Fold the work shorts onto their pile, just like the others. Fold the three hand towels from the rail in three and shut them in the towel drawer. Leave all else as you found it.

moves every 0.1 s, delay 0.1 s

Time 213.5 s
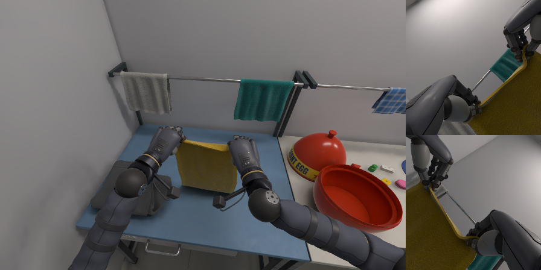C542 R526607348500558581473422556000t517543624i522554627m502550625r487547622l472549609e607613265 L483603354523558578458578454000t516463626i522449626m504451625r488453622l472451610e426634247 E500542

R497517484495500500500 L498517484495500501500
R497517485495500500500 L498517484495500501500
R497517485495500500500t503534481 L497517485495500502500
R498517484495500500500 L498517485495500502500
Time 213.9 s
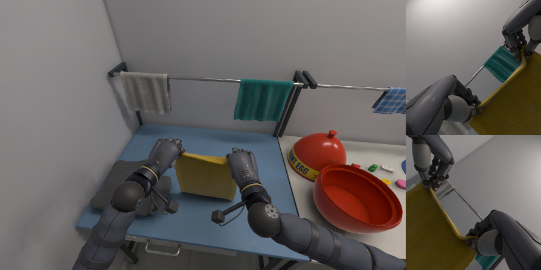C542 R525614341500564577473426562000t517543624i522554627m502550625r487547622l472549609e607615261 L482611347522564574457574449000t516463626i522449626m504451625r488453622l472451610e424635239 E500542

R498517484495500500500 L498517484495500501500
R498517484495500500500e500503493 L498517484495500501500
R497517484495500500500e500502494 L498517484495500502500
R498517485495500500500 L498517484495500502500
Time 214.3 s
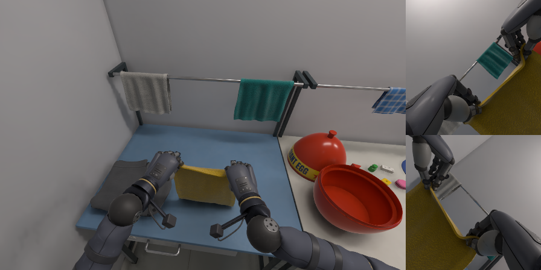C542 R524621334500569573473430566000t517543624i523554627m502550625r487547622l472549609e607617256 L481618341520569569455570444000t516463626i522449626m504451625r488453622l472451610e423635232 E500542

R498516485494500500500 L497517485495500501500
R498516484494501500500 L497517484495500501500
R497517484495500500500 L498516484495500502500
R497517484495500500500 L498516484495500502500
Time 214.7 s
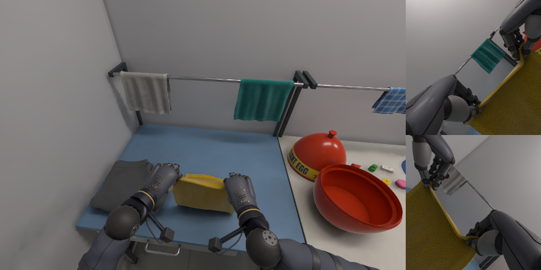C542 R523629327500575567473436572000t517543624i523555627m502550625r487547622l472549609e607619252 L480626334519574564454564439000t516463626i522449626m504451625r488453622l472451610e421634224 E500542

R498517485494500500500 L498517484494500502500
R498517484494500500500 L498517485494500502500
R498516484494500500500 L498517485495501501500
R497516484494500500500e499502494 L497517484495500501500
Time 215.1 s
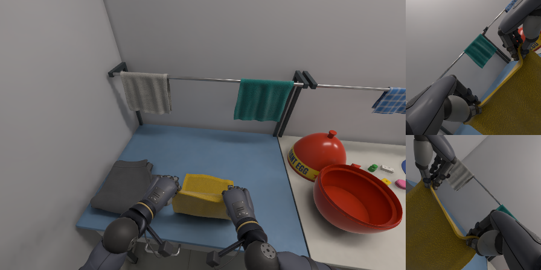C542 R522638319500580559473443577000t517543624i523555627m502550625r487547622l472549609e606621248 L479635326516581557452557433000t516463626i522449626m504451625r488453622l472451610e420633217 E500542

R497517484495500500500e499502495 L497517484494500502500
R498517485495500500500e499502493 L498516484494500502500
R498516486494500500500 L498516485495500502500
R498515486495500500500 L498515487496500501500
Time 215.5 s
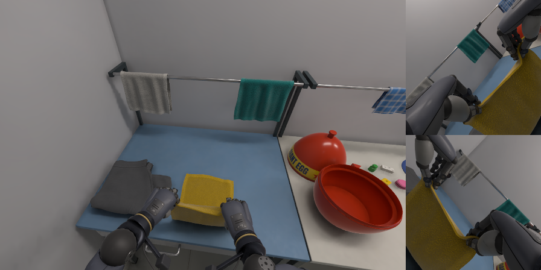C542 R521644313500584554473448581000t517544624i523555627m502550625r487547622l472549609e606621245 L478641319515585551450551430000t516463626i522449626m504451625r488453622l472451610e418631211 E500542

R498514487496500500500 L498514487496500501500
R498512489496500500500 L498513488496500501500
R499511490496500499500 L499511490496500501500
R499510491496500500500 L499510491496500501500
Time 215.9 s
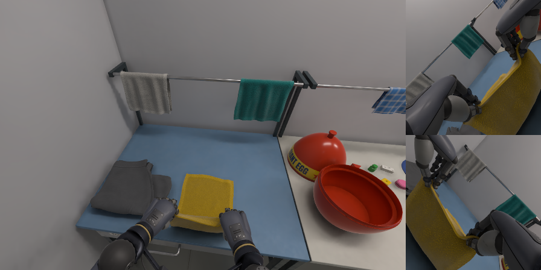C542 R520652306500588547473455585000t517544624i523555627m502550625r487547622l472549609e605623241 L477649312513588545450545426000t516463626i522449626m504451625r488453622l472451610e418629206 E500542

R499509491497500500500 L499509492497500501500
R499508492497500500500 L499508492498500501500
R499507494 L499507493498500501500
R499505495498500500500 L499506495498500501500
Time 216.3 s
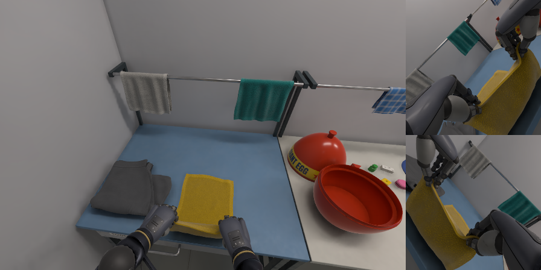C542 R519656302500591542473459587000t517544624i523555627m502550625r487547622l472549609e605623239 L477653308512591541449541424000t516463626i522449626m504451625r488453622l472451610e417628203 E500542

R499503497 L499503498
hold
hold
hold
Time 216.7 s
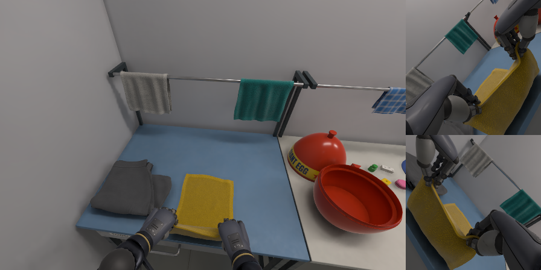C542 R519657301500591541473461588000t517544624i523555627m502550625r487547622l472549609e605623238 L476654307511591539449539424000t516463626i522449626m504451625r488453622l472451610e417627202 E500542

hold
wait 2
R501500503497500500500 L500501503497500501500
R501501506493500500500 L501501506493501502500
R501503510490499500500e500497517 L502502510490501503500
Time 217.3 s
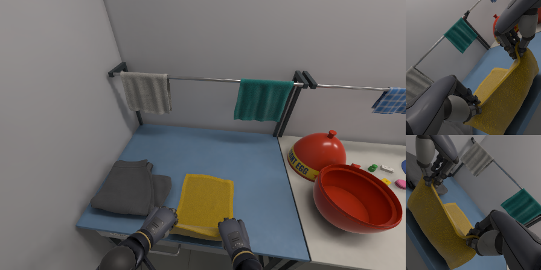C542 R519658302500593538473464589000t517544624i523555627m502550625r487547622l472549609e605623239 L476655308511593536448536422000t516463626i522449626m504451625r488453622l472451610e417628204 E500542

R502504512487499500500e500496522 L502504513488501504500
R503505514485499499500e499495523 L503506516486501504500
R502507515484498499500e498495524 L503507517484501505500
R502508517483499500500e497495525 L503508518484501505500
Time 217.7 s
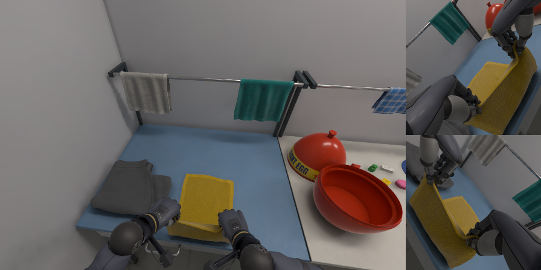C542 R520660305500598521471479594000t517544624i523555627m502550625r487547622l472549609e604622247 L477657312506598521446521419000t516463626i522449626m504451625r488453622l472451610e419633217 E500542

R502509517483499500500 L503509518484502505500
R503510518483498500500 L503511519484502505500
R503511519484498500500 L503512521484501504500
R503513520484499501500 L503513522485501504500
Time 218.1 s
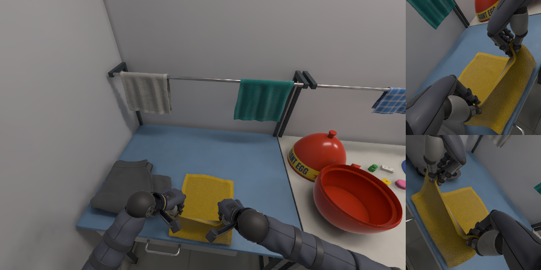C542 R521664313500600493469507595000t517544624i523555627m502550625r487547622l472549609e603620258 L479662320498600493443493418000t516463626i522449626m504451624r488453622l472451610e424635238 E500542

R503516520483499501500 L503515523485502505500
R503517520483499500500 L504518522484502504500e512491543
R502519519484499500500 L504520521484501504500e507487543
R502521518484500501500 L503523519485500504500e503484542
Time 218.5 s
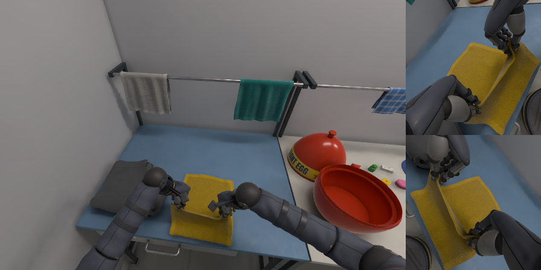C542 R522671321500595468467530590000t517544624i523555627m502550625r487547622l472549609e598618268 L480669329491595469442470424000t516463626i522450626m504451624r488453622l472451610e430633257 E500542

R503523515484501502500 L502525517485498503500e502481540
R503524513485502502500 L500527515486498503500e507482535
R502525511487502501500 L500527512487498503500e515485529
R502521508490502501500 L501523509490498502500
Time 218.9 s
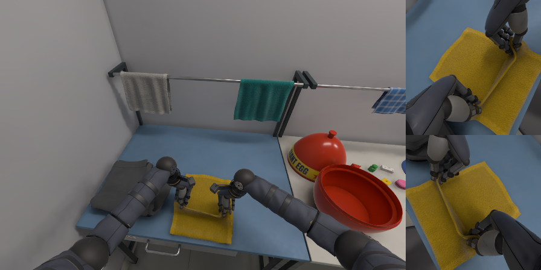C542 R523681327497584446467550580000t517544624i523555627m502550625r487547622l472549609e590617276 L481680335487584448445450433000t516462626i522449626m504451624r488453622l472451610e432625275 E500542

R501516505493501501500 L501518506493498501500
R501509502496500500500 L500510502496499501500
hold
hold
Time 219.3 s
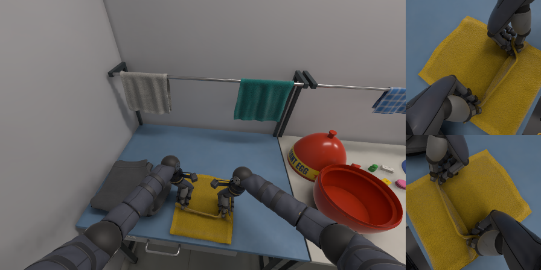C542 R523687328495579438468557576000t517544624i523555627m502550625r487547622l472549609e584618279 L481686337487579440448443437000t516462626i522449626m504452624r488453622l472451610e439621282 E500542

hold
hold
hold
R500499500501500500500 L500500500502500499500
R499499501503501500500t503533482i496475489 L500500500503500499500t504459480
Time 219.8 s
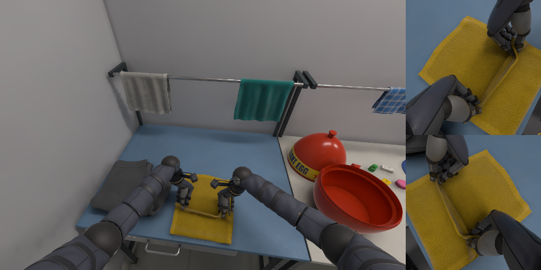C542 R523687328495579439468557576000t517544624i523555627m502550625r487547622l472549609e584618279 L481686337487579440448443437000t516462626i522449626m504452624r488453622l472451610e439621282 E500542

R499499502505501500500t501524488i497481492m502494497r500503500l500502500 L500500500504500499500t502468486i498515494m501504498r500497500l500497500
R498498502506500500500t499508496i498491496m502499499r500505500l500505500 L501499500505500498500t500484494i498505497m500499499r500495500l499495500
R498498502507500500500t498492500i498505499m501508500r500509500l500511501 L501499501507500498500t498502498i498492501m500490501r500491500l500489500
R498499503507500500500t497495500i497499498m501504500r500506500l500505500 L501500501508499498500t497498498i495496499m499495501r500495500l500495500
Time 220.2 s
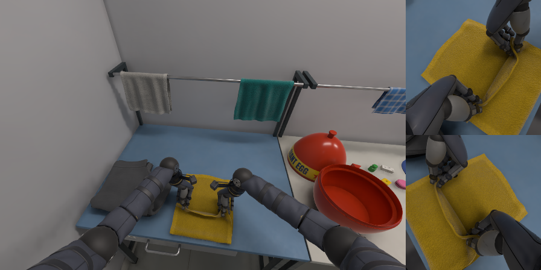C542 R523687329495582443468553579000t518544624i524555627m503550625r487548622l472550609e585618278 L481686338488582444447447434000t518462626i526450626m504452624r488452622l472450610e437623279 E500542

R498499503508500500500t497487501i498506498m501511500r500510500l500509500 L501500501508499498500t499508499i497490499m500488501r500490500l501491500
R498498503510501500500t499492501i499502499m501506500r500505500l500504500 L501500501509499497500t499505500i498495499m500494501r500495500l501496500
R499499503513502499500t500491500i500507500m500509500r500508500l500507500 L501499501512499496500t499511500i498490499m500491500r500492500l500494500
R500500503515502499500t501497500i500503500m500503500l500505500 L501500501514499496500t500505500i500496500m500497500l500495500
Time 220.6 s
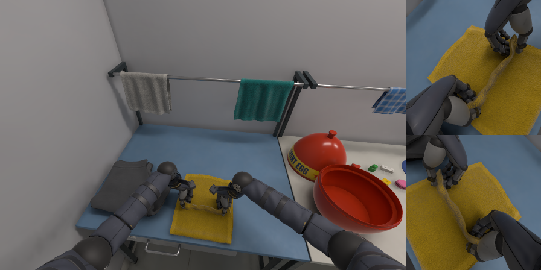C542 R522686331495589455469541586012t514533624i521560625m504560625r487559622l472561609e588619275 L482686339492589456446459427011t515465624i521440625m504439625r488441622l472439610e433626274 E500542

R500500502516502500500t500495500i500506500m500505500r500507500l500507500 L501500502515498496500t500506500i501495500m500495499r500493500l500493500
R500501502516502500500t500497500m500503500 L501500503516498496500t501504500i501497501m500496500r500494500l500493500
R500501503516502499500t500495500i500505500m500505500r500505500l500506500e506504486 L501501503516498496500t501505500i501496500m500495500r500495500l500494500
R500500504516502499500 L500501503515497496500t500504500i500496500r500496500l500495500
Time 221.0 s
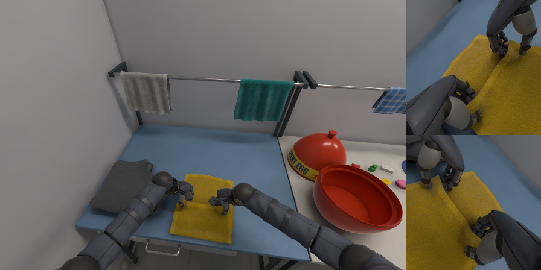C542 R522687333495597478472520594022t515528624i521566625m504566625r487566622l472568609e591621269 L483686341499597477446480418023t515472624i521434625m504434625r488434622l472432610e429630264 E500542

R501499504516503499500t500496500i500504500m500504500r500504500l500504500 L500500504515497496500t500504500m500497500r500497500
R501500504516504499500t500496500i500503500m500503500r500503500l500503500 L501499505516496496500i500497500m500497500r500497500l500497500
R501499506516504500500 L501499506516496496500
R502499507515504500500 L501500507515496496500
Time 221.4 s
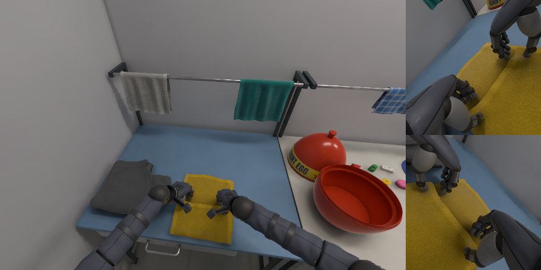C542 R522687336496600502477497597031t515524624i521570625m504570625r487571622l472573609e592625261 L483687343505600501450504414032t515477624i521430625m504430625r488429622l472427610e426633255 E500542

R502500510510503499500 L501500510510497498500
R502501514505503499500 L502500513504497499500
R503500518503502500500 L502499518502498499500
R504499519502502501500 L502500519501498499500
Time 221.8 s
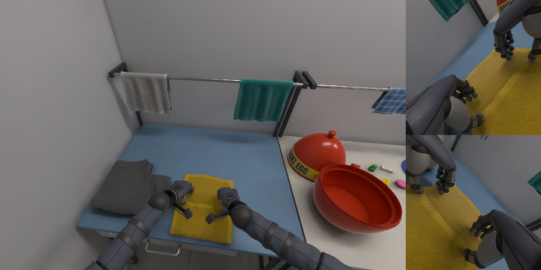C542 R523686342497598518481481597034t515522624i521571625m504571625r487571622l472574609e589628258 L484686349509598517455519413034t515477624i521429625m504428625r488428622l472426610e429634251 E500542

R505497520500502500500 L502498519499498500500e503495519
R507496520497502499500 L500495520498498501500e499492525
R511493523495503499500 L497493523496497502500e501490527
R513491524494503500500 L497491524495497503500
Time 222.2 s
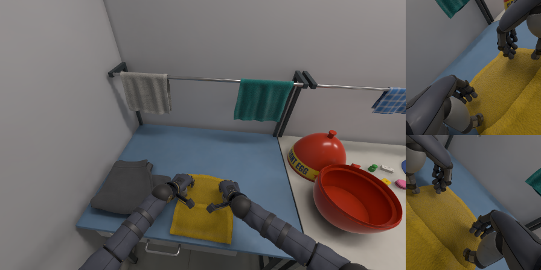C542 R525685350497598518484482597034t515522624i521571625m504571625r487571622l472574609e587626263 L484685357508598516457518412034t515477624i521429625m504428625r488428622l472426610e430632260 E500542

R513491524494502499500 L498491524495498503500
R511493523495502499500 L499493522495498502500
R506497520496502500500 L501497519496498502500
R503500517497501499500 L501500517497499502500
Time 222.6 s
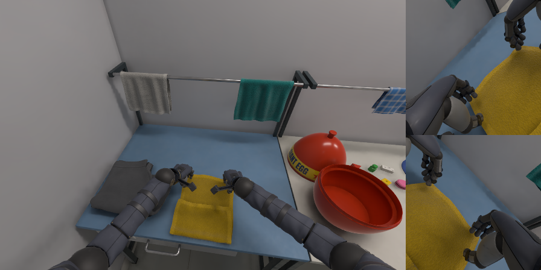C542 R530682360499600509488490599034t515522624i521571625m504571625r487571622l472574609e587622272 L483682367504600509460510409034t515477624i521429625m504428625r488428622l472426610e433627271 E500542

R502502514497501499500e494493515 L502502514498499501500
R502503511 L502503512498499501500
R502503509498501500500 L502503509
R501503506 L501502507499500500500
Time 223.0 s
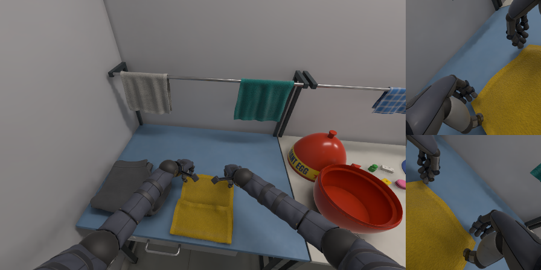C542 R532683367500600505490495599034t515522624i521571625m504571625r487571622l472574609e584619278 L484683374502600504461505408034t515477624i521429625m504428625r488428622l472426610e438623279 E500542

R500502503 L500502503
hold
hold
hold
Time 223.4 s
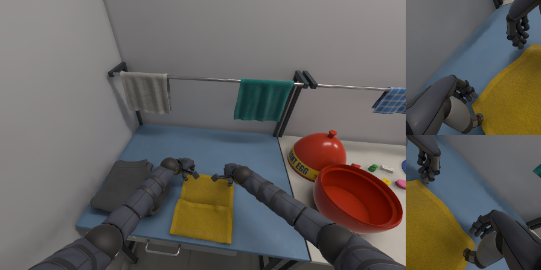C542 R532684368500600504490496599034t515522624i521571625m504571625r487571622l472574609e583618279 L484684375502600503461504408034t515477624i521429625m504428625r488428622l472426610e440622281 E500542

R502503501i500501500m500501500r500501500l500501500 L500503503t500501500
R504506502499500500500t500499500 L501506506499499501500t500502500i500499500m500499500r500499500l500499500
R504508503i500501500 L502507507
R503509503499500500500 L501509506499500500500
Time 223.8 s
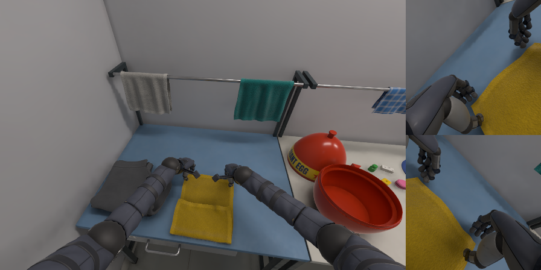C542 R533685369500600503490497599035t515522624i521572625m504572625r487572622l472574609e582618280 L485685377501600503462503407035t515478624i521428625m504428625r488428622l472426610e441621283 E500542

R501510501 L500509503
R500509500 L500510500
R500509499 L500510500
R500508499 L500508500500500501500
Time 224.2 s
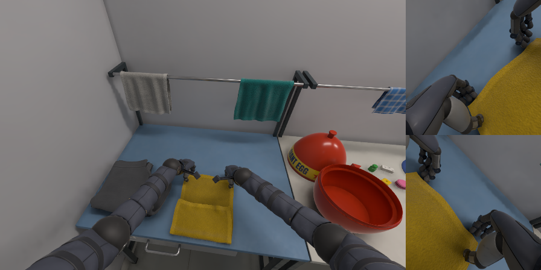C542 R534690370500600502490498599036t515521624i521572625m504572625r487572622l472575609e580619280 L485690378501600502462502408036t515479624i521428625m504427625r488427622l472425610e444619285 E500542

R500506499 L500505500
Ri500501500r500498500l500497500 Lt501496500i500501500m500501500r500505500l500505500
Rt501507499i500497499m500498499r500495500l500495500 L499505499t501487498i500506499m500504499
R501505499t502516497i500492499m500496499 Lt502476494i499512497m500506498
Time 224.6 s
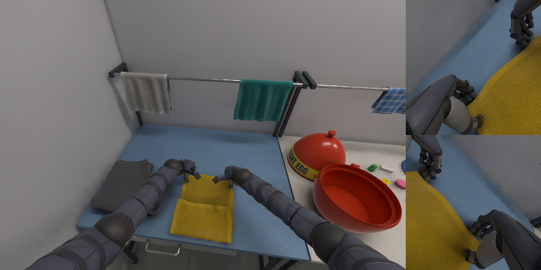C542 R533690370500600502490498599035t514522624i521572625m504572625r487571622l472573609e579619281 L485690379500600502462502408036t515479624i521428625m504428625r488430622l472428610e446618287 E500542

Rt503527492i500486497m500493498 L499505499t504467488i499517495m501509497r500503500l501503500
R501505499t504530489i499484496m500491498r500498500l500498500 L499504499t503474490i499514496m501509498r500503500l501503500
R501503499t503522491i499487496m500491498r500496500l500496500 L499502499501500499500t502485495i500510498m500507499r500504500l500504500
R500501498i500489497m500492499r500495500l500495500 L499501498i500511498m500506500r500505500l500505500
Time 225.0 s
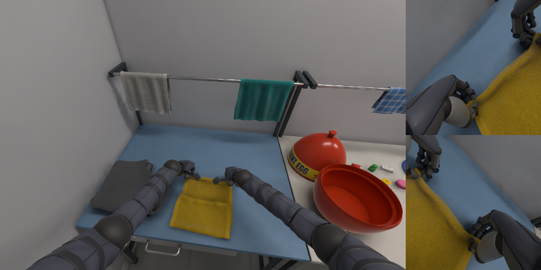C542 R534691369500600502490498599005t517544618i521561623m504566623r487567622l472570609e580619280 L484691378500600502462502408003t517455618i520439622m504436623r488433622l473432610e445619285 E500542

R501502497501500500500t501512495i500489497r500495500l500495500 L498502497m500506499r500505500l500505500
R501502498i500488497m500495499r500496500l500496500 L498502497500500500500t501490496i500512497m500506499r500505500l500505499
R501502498m500494499r500496500l500496500 Lt500492497i500511497r500504500l500504500
R501502497500500500500t501514494i499486496m500494498 L498503498500500500500t501490496m500506498r500503500l500503500
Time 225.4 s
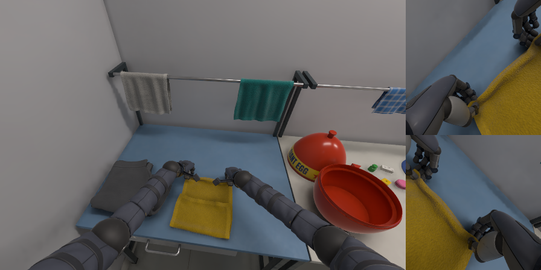C542 R534691369499600504490496599002t517545619i521562624m504562624r487562622l472564609e580620279 L484691378502600503462504408001t517455619i521439624m504439624r488439622l472437609e444620284 E500542

R501502497501500500500t501515494m501493498r500498500l501498500 L498503497501500500500i499512496m500506498r500503500l500502500
Rt502517492i499485495m501493497r500498500l501498500 Lt501486494i499514495m500507498l500502500
R502503497501500500500t502519491i500483494m501492497r500498500l500498500 L498503497501500500500t501482491i499516494m501508497
Rl500498500 Lt502480490i500517494m501508497
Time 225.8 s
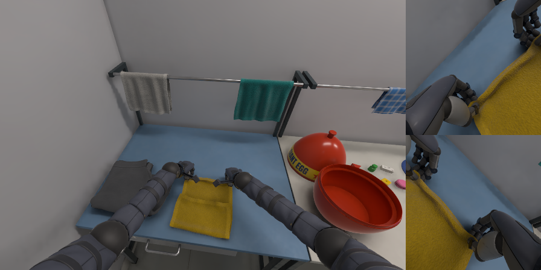C542 R533691368499600505490495599001t517545620i520561625m504561624r487558622l473560609e581620278 L484691377502600505462506408001t517455620i521439625m504440624r488443622l472441609e443621283 E500542

R501502497501501499500m500492497 L498503498501500499500m501509497r500501500l500501500
R501503497501501499500t502519490i499482494m500491497r500499500l500499500 L498503497i499518493
R501503497501500500500t502520490r500498500l500499500 L498503497501500500500t501479490r500502500l500502500
R501503497501500500500i498481493m500490496l500499500 L498503497501499500500t501479489i498519493m500510496
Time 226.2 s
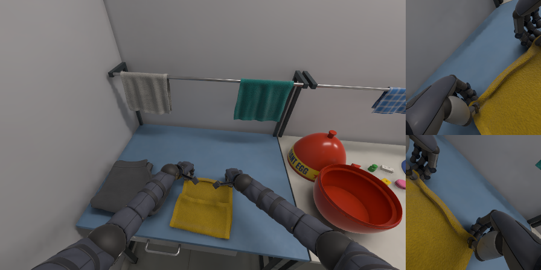C542 R534691367499600508490492599000t517546620i522561625m504560625r487557622l472558609e581621277 L484691376503600507462508408000t518455620i521439625m504440625r488444622l472442609e442622281 E500542

R501503498501500500500t502521489l500498500 L498503498
Ri498480493m500490496r500499500 L498503499500500500500t502479489r500501500
Lt502478489i500520492m501510496l500501500
Rm501490496 Lr500501500
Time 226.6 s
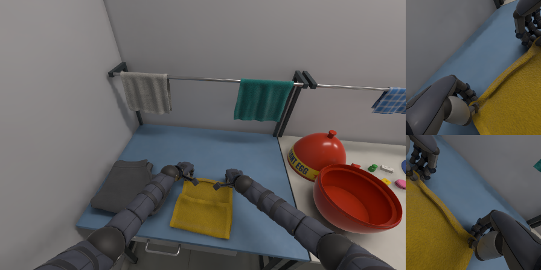C542 R533691367499600510490490599000t516546620i520561625m504560625r487555622l472557609e582622276 L484691376504600509462510408000t517455620i520439625m504441625r488446622l472444609e441623280 E500542

Rt503522489i500480492m501490496r500499500l500499500
Lt501477488i498521492m500511496r500501500l501501500
Rt503523488m501490496r500499500
Ri500479492m501489496l500499500
Rr500499500 Lm501510495r500501500l500501500
R501503499 Lt501476487i498522491
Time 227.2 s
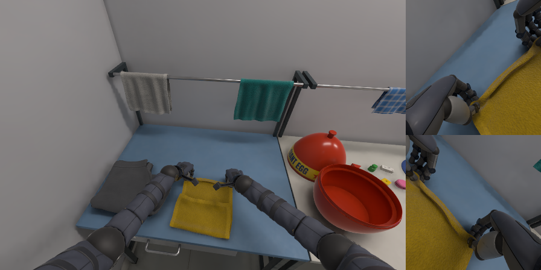C542 R534691367499600510490490599000t517546621i521561626m504560626r487554622l472555609e582622276 L484690376504600509462510408000t518455621i522440626m503443625r488447622l473445610e441623280 E500542

R500499499500500499500m500488495 L498499499l500501500
R499494499501500499500t501524488r500499500l500499500 L498494498501500501500
R498488498502500499500 L499489498503500501500m501510496
R497483497503500499500t501524487i496479491 L500484498503500500500r500501500
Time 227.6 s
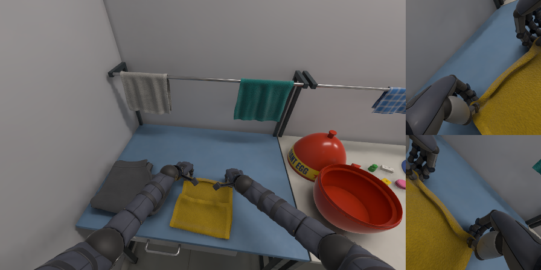C542 R534689367500599510490490599000t518545621i524560626m504559626r487553622l472555609e582622275 L483689375503600510462510408000t517455621i520440626m504443625r488448622l473446610e440623278 E500542

R497480495504500498500t501524487r500499500 L500480496504500500500
R497479493505499498500 L500479494505500500500
R498478490506499498500e512500491 L499479490506501500500t502475487l500501500
R498479486507500499500e513501488 L498479487507501499500
